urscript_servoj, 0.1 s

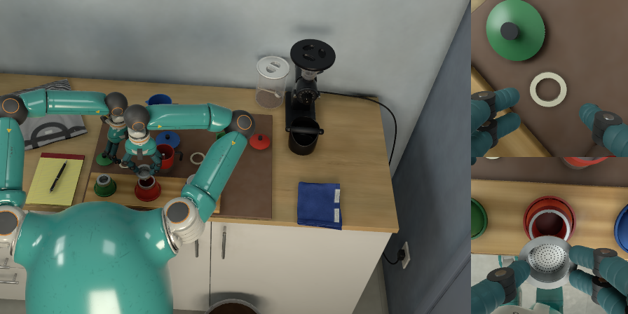R joints 122 64 -54 131 -61 101 10, 327 -114 161, 1 0 -100, -1 -100 0, 32, tips 0 -25 145, 12 24 146, -12 24 146. L joints 140 37 -98 93 -65 75 33, 467 -35 68, 0 0 -100, 70 -71 -1, 49, tips 0 34 146, 12 -33 147, -12 -32 146. Torso joints 379. Base. Camera -746 -262 1551, 62 -8 -78, -7 -100 4
servoj([2.1258, 1.1230, -0.9373, 2.2904, -1.0646, 1.7679, 0.1826]) # right
rq_move(190) # right
set_thumb([0.000, -0.025, 0.145]) # right
set_index([0.012, 0.024, 0.146]) # right
set_middle([-0.012, 0.024, 0.146]) # right
servoj([2.4349, 0.6524, -1.7030, 1.6197, -1.1284, 1.3100, 0.5781]) # left
rq_move(155) # left
set_thumb([0.000, 0.034, 0.146]) # left
set_index([0.012, -0.033, 0.147]) # left
set_middle([-0.012, -0.032, 0.146]) # left
set_torso([0.379])
set_base([0.000, 0.000, 0.0000])

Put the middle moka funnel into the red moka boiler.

servoj([2.1109, 1.1246, -0.9424, 2.2944, -1.0816, 1.7627, 0.1765]) # right
rq_move(220) # right
set_thumb([0.000, -0.020, 0.144]) # right
set_index([0.012, 0.021, 0.145]) # right
set_middle([-0.012, 0.020, 0.145]) # right
servoj([2.4269, 0.6504, -1.7074, 1.6250, -1.1369, 1.3004, 0.5822]) # left
rq_move(158) # left
set_thumb([0.000, 0.031, 0.146]) # left
set_index([0.012, -0.031, 0.147]) # left
set_middle([-0.012, -0.030, 0.147]) # left
